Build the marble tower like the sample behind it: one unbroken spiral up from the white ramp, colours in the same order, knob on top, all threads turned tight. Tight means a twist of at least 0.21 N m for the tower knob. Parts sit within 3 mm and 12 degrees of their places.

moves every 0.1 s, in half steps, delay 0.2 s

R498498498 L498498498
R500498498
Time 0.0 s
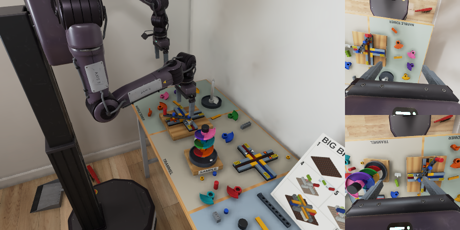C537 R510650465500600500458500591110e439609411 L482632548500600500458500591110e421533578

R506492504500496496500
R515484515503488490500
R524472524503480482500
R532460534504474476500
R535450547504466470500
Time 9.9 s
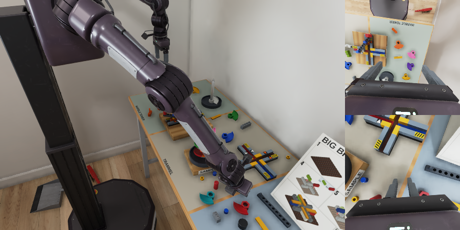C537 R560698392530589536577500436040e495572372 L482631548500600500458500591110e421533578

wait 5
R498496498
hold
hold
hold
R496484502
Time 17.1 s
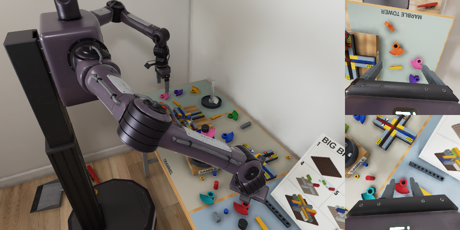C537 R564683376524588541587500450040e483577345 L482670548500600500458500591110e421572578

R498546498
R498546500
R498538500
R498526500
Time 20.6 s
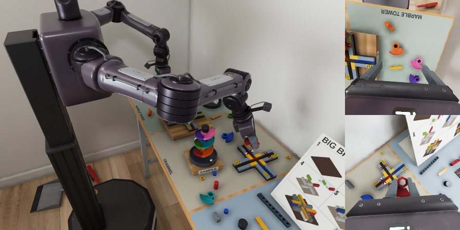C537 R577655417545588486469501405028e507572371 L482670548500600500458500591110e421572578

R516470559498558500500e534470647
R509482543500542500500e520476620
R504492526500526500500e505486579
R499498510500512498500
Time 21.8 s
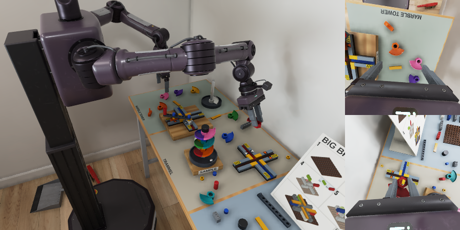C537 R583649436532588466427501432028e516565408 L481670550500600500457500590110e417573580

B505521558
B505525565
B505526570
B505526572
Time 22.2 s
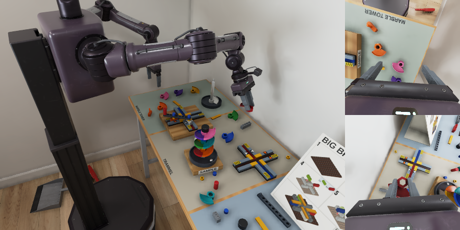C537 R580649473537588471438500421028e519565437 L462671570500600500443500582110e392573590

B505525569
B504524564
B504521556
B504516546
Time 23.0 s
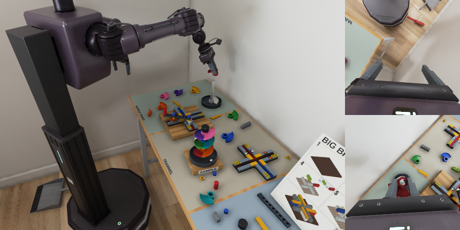C537 R555648550545588485469500405028e511565491 L411671601500600500419501558110e343573596

hold
hold
hold
hold
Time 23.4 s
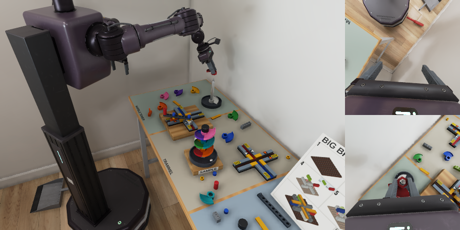C537 R556649550545588486469501405028e511565491 L411670600500600500418500558110e343573596

hold
hold
hold
R498508496
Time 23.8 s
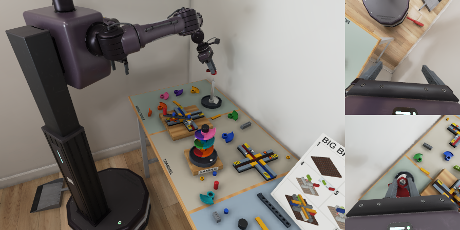C537 R555649551545588486469500405028e511565491 L411671601500600500418500558110e343573596

R498518498500498500500e495508512
R500526498e493506512
R500528498500496502500e493506514
R500530496
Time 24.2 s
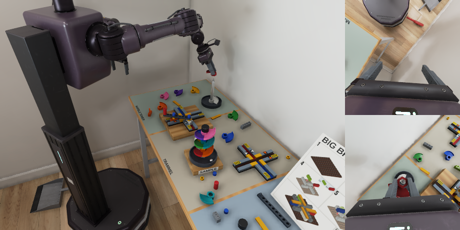C537 R555651550545588486470500405028e511566492 L411670601500600500418500558110e343573596

R500528496
R498530496
R498532498
R498542500
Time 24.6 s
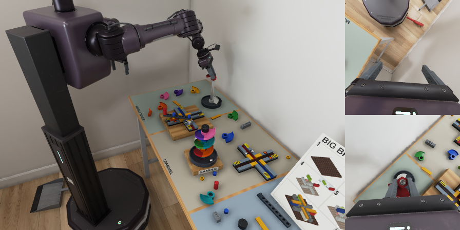C537 R556658550544589486471500404028e511568493 L411671601500600500418500558110e343573596

R498554498
R498562498
R498564498
R498564498
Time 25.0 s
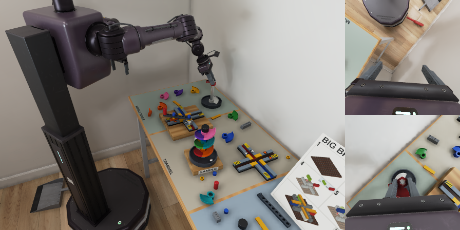C537 R556669550544589486471500404028e509575496 L411671601500600500418500558110e343573596

R498564498
R498558498
R498548498
R498532498
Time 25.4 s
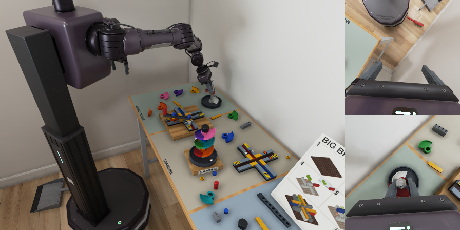C537 R556684550544589486471499404028e506585499 L411671601500600500418500558110e343573596

R498518496502500500512
R496508496
hold
R498498498
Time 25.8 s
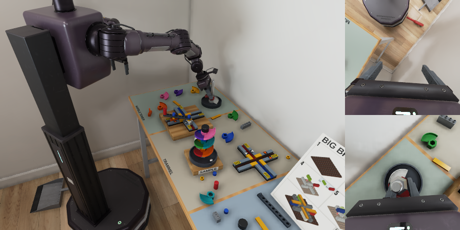C537 R556691550544589487471500404028e505588500 L411671601500600500418500558110e343573596

hold
hold
hold
hold
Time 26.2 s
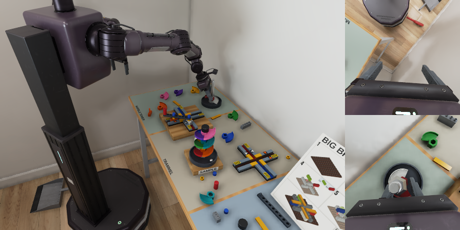C537 R556691550544589487471500404040e504588500 L411671601500600500418500558110e343573596

hold
R500498494
hold
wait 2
R490482499
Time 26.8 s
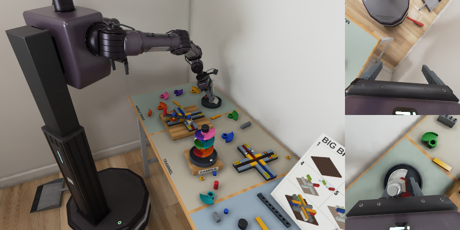C537 R556691550544589487471500404040e505588500 L411671601500600500418500558110e343573596

R482464501
R472446504
R460436503498504500500
R442442500498518500500
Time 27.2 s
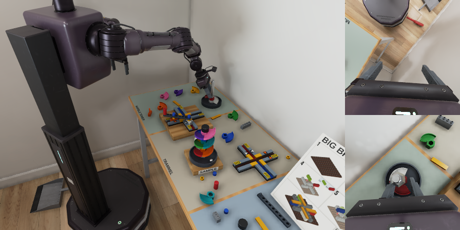C537 R552684551544589487471500404040e507583498 L411671601500600500418500558110e343573596

R426456493500532500500
R419472486500542500500e478490533
R415484482498550500500e465488546
R413492482498554500500e458486551
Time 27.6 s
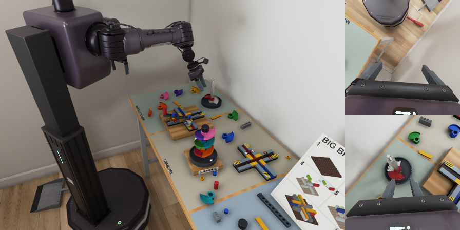C537 R538674550541589478451500413040e506578501 L411671601500600500418500558110e343573596

R413496480500554500500e459476547
R417498476500554500500e463478542
R419500476500556500500e467486536
R417508476498556500500e472502530
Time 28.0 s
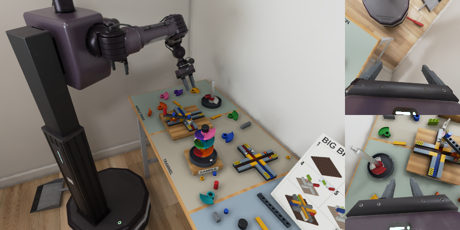C537 R519673547529588463421501439040e499573509 L411670601500600500418500558110e343572596

R419508478500554500500e481502519
R419508476500554502500e489498511
R419510476500556502500e493494510
R422516475500556500500e496496504
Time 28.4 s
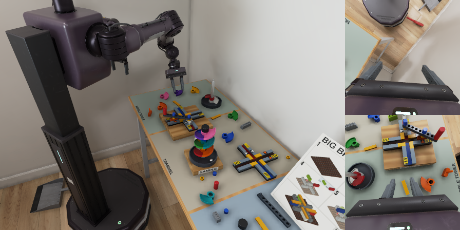C537 R501675542511588454403500477040e495571513 L411670601500600500418500558110e343572596

R423516477500554500500e506502496
R427518477500552500500e515514487
R433520479500548500500
R453518485500534502500
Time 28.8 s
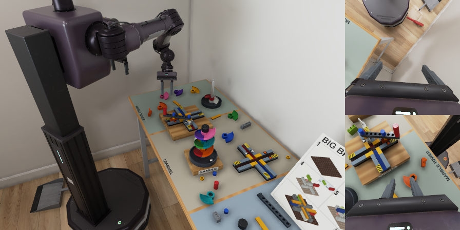C537 R484679537492588453402501518040e497571511 L411671601500600500418500558110e343573596

R473516490500520502500
R486508493500510500500
hold
hold
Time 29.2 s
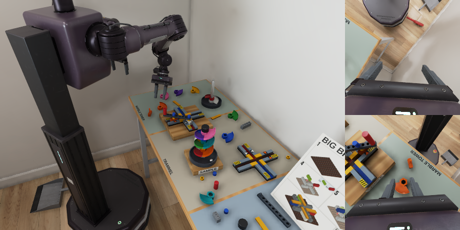C537 R477682536484588455406501535040e500576508 L411671601500600500418500558110e343573596

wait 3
R502502496
hold
hold
R500498498
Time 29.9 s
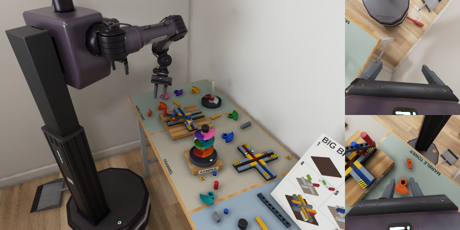C537 R477683535484588455406501535040e500576508 L411671601500600500418500558110e343573596

hold
R500500498
R500508496502500500500
R500520496
R500536498
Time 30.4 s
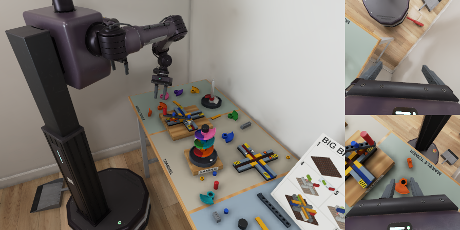C537 R477683536484588456406500535040e500576508 L411671601500600500418500558110e343573596

R500548500502500500500
R500546498
R500538498
R500528498
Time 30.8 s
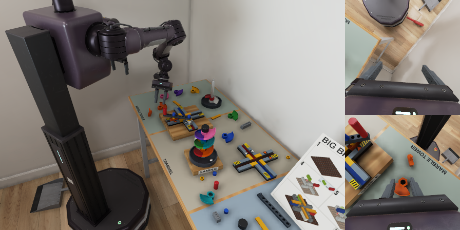C537 R477693536483588456407500535040e498582509 L411671601500600500418500558110e343573596

R500518498
R500508498
hold
hold
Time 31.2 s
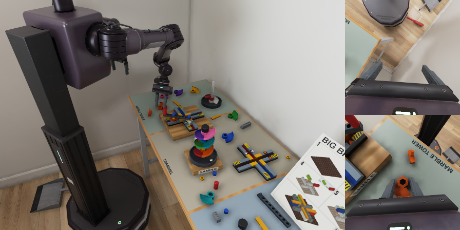C537 R477697536483589456407500536040e496586510 L411671601500600500418500558110e343573596

R500498498500500500484
hold
hold
hold
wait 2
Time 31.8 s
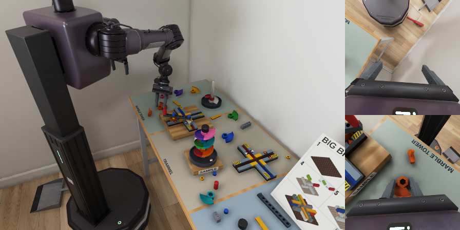C537 R477698536484588456407500535028e496586510 L411671601500600500418500558110e343573596

hold
R498498496500500500495
hold
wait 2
R500484498
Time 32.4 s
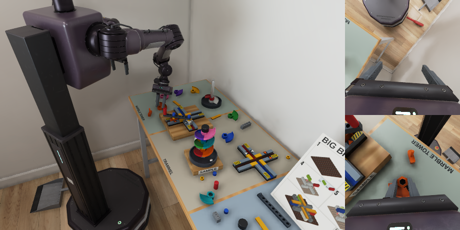C537 R477697536484588456406500535028e496586510 L411671601500600500418500558110e343573596

R500464498
R502446496e510460495
R504436496500496500500
R512444499500482502500
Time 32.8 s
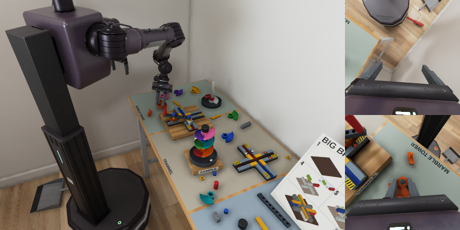C537 R477691536484589457406500535028e499581509 L411671601500600500418500558110e343573596

R524458502500466502500
R536462504500452500500
R544460507500442498500
R546462505500436498500
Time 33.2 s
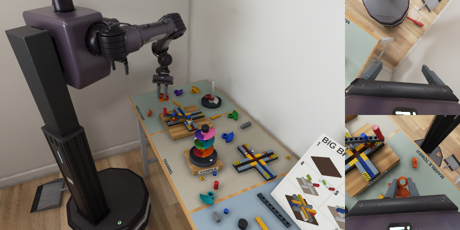C537 R482680537493589454401499512028e497572511 L411671601500600500418500558110e343573596

R546464505500434500500e475454516
R548464505500434500500e479454511
R548466507500434498500e486458503
R548468507500436498500e490454495
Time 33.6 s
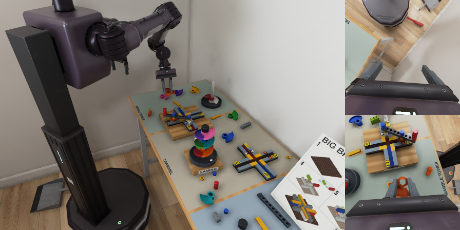C537 R493672539517589457407499463028e493561513 L411671601500600500418500558110e343573596

R548470505500436500500e495454490
R548470505500434500500e510462479
R548470505502434500500e526474466
R548470507502434500500e537482454
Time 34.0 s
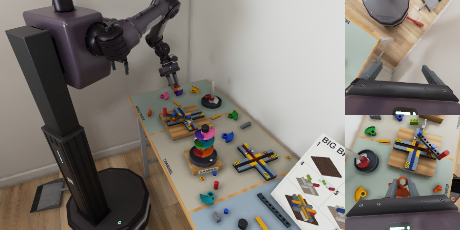C537 R503665541536588470437500423028e493551510 L411671601500600500418500558110e343573596

R550472505500434500500e544490447
R548472505500434500500e551498435
R548472507502434498500e558506420
R548476505502434498500e561520408
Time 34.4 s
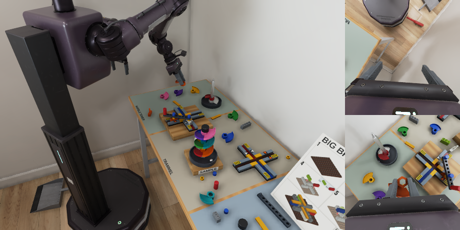C537 R514659543545589492482500402028e503548497 L411671601500600500418500558110e343573596

R548476507500434500500e557528398
R548476507500432500500e550536389
R548478507500432500500e540544384
R548478505500432498500e528548388
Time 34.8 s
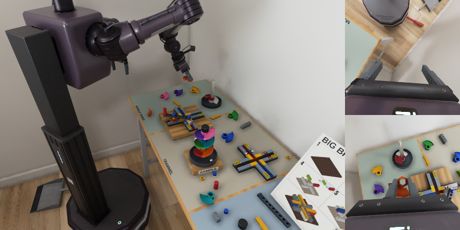C537 R525654545544589516533501405028e515553474 L411671601500600500418500558110e343573596

R550480505500432498500e515540399
R548482507500432500500e506532418
R547482509500432500500e502530444
R547484509500432498500e499514464
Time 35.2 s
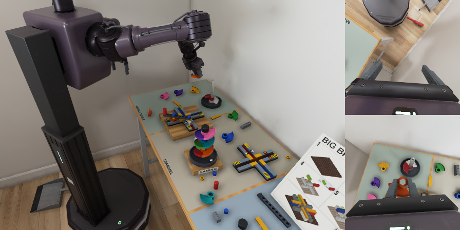C537 R536650546531588535575501434028e519562452 L411670601500600500418500558110e343573596

R545488509502432498500
R545492509502430500500
R546500507500430500500
R544510507500436498500
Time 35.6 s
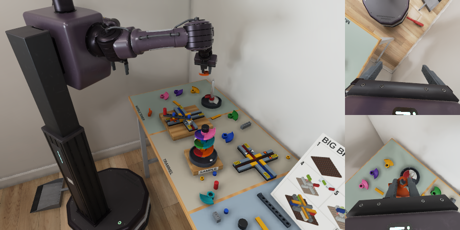C537 R547647548509588547598501480028e519564447 L411670601500600500418500558110e343573596

R537520509500444498500e506512563
R522528506500462498500e502516558
R506528500500482500500
R500514498
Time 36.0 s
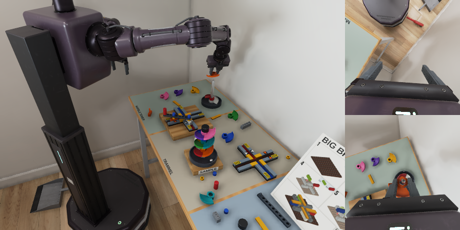C537 R555652550490588546598500520028e520565458 L411670601500600500418500558110e343573596

hold
R496498498
hold
hold
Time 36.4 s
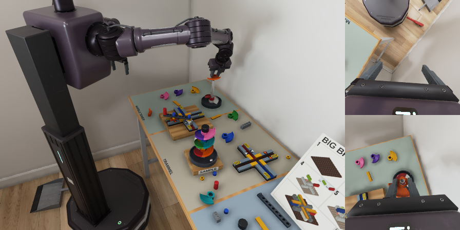C537 R556654550489588546597500523028e520566459 L411670601500600500418500558110e343573596

hold
R496498500
R494496502
hold
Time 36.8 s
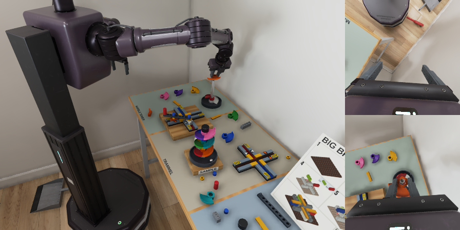C537 R556654550489588546597501522028e520566459 L411671601500600500418500558110e343573596

hold
R498498498500498500500
hold
R496502500
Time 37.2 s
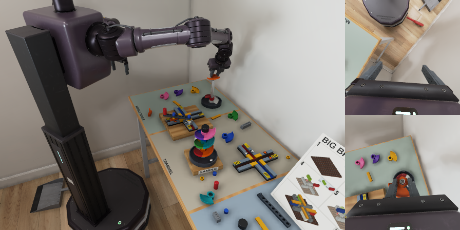C537 R555654551489588546597501523028e520566459 L411670601500600500418500558110e343573596

R494510502498500498500
R494516502
R494524500
R496530498
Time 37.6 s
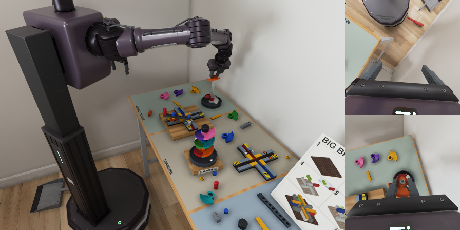C537 R555657551489589545597500524028e520567460 L411670601500600500418500558110e343573596

R498534498
R498540500
R498552500
R498560500
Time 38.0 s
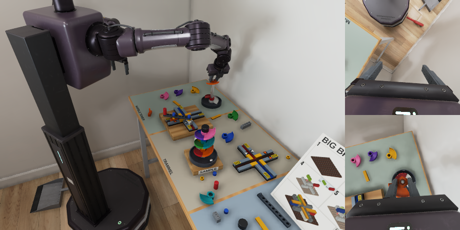C537 R555665551489589545597500523028e520571462 L411670601500600500418500558110e343573596

R498564498
R496562498
R496554498
R496544500
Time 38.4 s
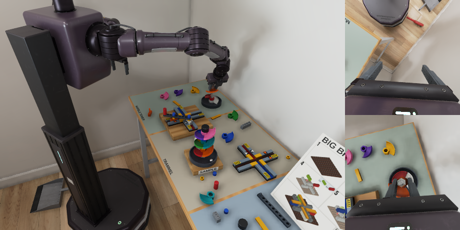C537 R555679551489588545597500523028e519578467 L411671601500600500418500558110e343573596

R498528498
R498516498500500500512
hold
hold
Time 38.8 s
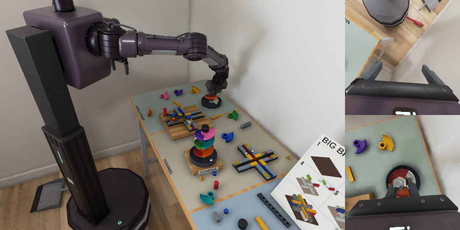C537 R555687551489588545597500523028e518583470 L411670601500600500418500558110e343573596

hold
hold
hold
hold
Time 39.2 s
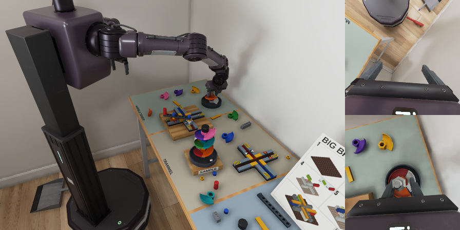C537 R555687551489588545597500523040e518583470 L411670601500600500418500558110e343573596

hold
R499482492500500498500
R501464482
R504438472
R504414468
R500394476500502500500
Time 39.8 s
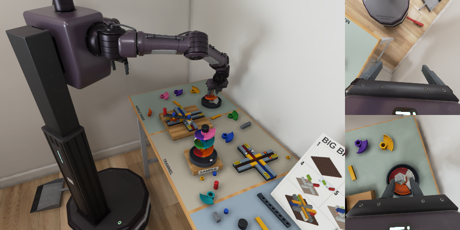C537 R556679548490589545597499523040e520578464 L411671601500600500418500558110e343573596

R495382488500504500500
R486380501500508500500
R477392514498514502500
R466428532498522502500
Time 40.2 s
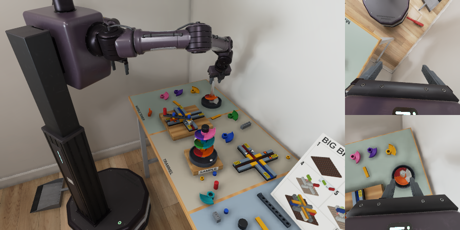C537 R555655545492588546598499520040e520567452 L411670601500600500418500558110e343573596

R456466551498528500500e498482524
R449510565496530500500e501496548
R447542572498532500500e501514568
R447568570498532500500
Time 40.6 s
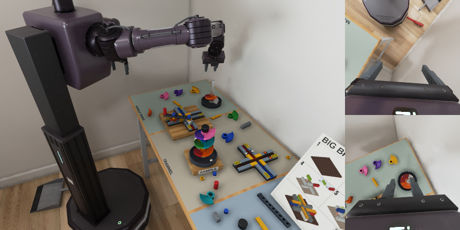C537 R547647555500589545600500500040e519564456 L411670601500600500418500558110e343573596

R451576569498530500500
R454582563498526500500
R456586559500524500500
R460586555500522500500
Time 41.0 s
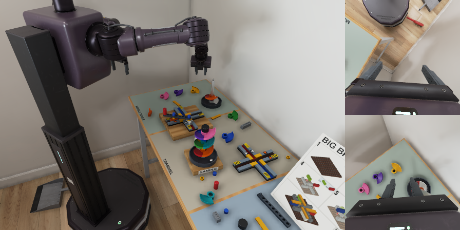C537 R536664571510590542597500478040e518570473 L411671601500600500418500558110e343573596

R467580548500520500500
R478562533500514500500
R487540515500508500500
R496516504
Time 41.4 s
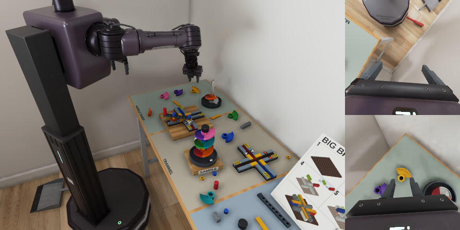C537 R529681581515591539593500464040e513581488 L411671601500600500418500558110e343573596

R498502498
hold
hold
hold
